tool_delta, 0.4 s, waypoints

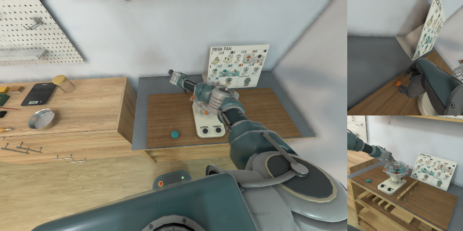R 111 673 597, 6 100 4, 83 -7 55, 16, tips 15 25 124, 15 68 125, 6 44 74, -10 40 66, -22 39 59. Base. Head -14 60. Camera 725, 0 87 49, 100 0 0

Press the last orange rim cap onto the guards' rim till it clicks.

R501496526500500500501t500500500i500500500m500500500r500500500l500500500 B500500500
